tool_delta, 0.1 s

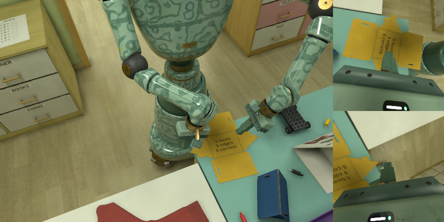R 8 865 490, -28 96 -8, -93 -29 -21, 0. L 217 864 543, -60 79 -13, -22 0 98, 0. Base. Camera 1676, -6 80 60, 100 7 0

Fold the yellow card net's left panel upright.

R498494513499498500500 L494499508501500500501 B500500500
